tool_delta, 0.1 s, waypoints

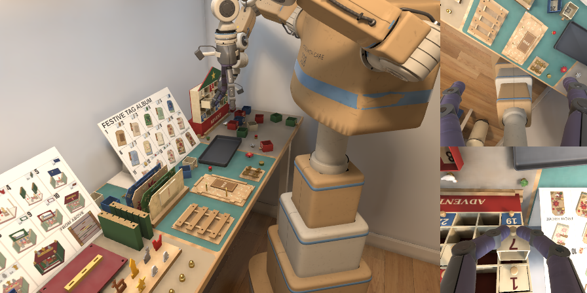R -48 502 1290, -47 87 16, -43 -7 -90, 7, tips 0 -13 146, 0 11 147. L 9 298 828, 0 100 0, -14 0 99, 126, tips 0 75 146, 0 -74 147. Base. Camera 679, -2 49 87, 100 5 0

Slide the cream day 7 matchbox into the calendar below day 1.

R501500501500500500493t500504498i500494497 L500500500500500500500 B500500500
